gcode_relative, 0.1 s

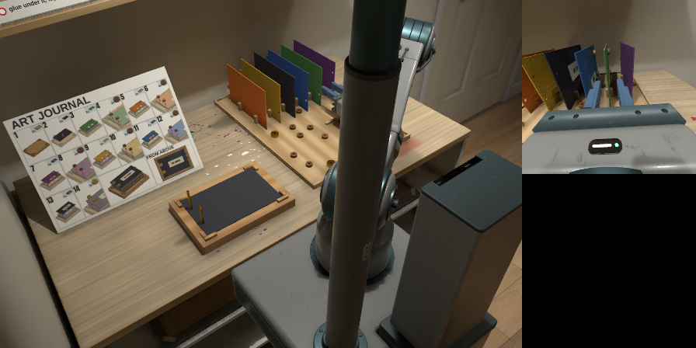R 604 -408 92, 100 0 0, 0 -100 0, 28. Base. Camera -352 448 863, 64 -39 -66, -56 -83 -5

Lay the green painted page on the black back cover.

G4 P0
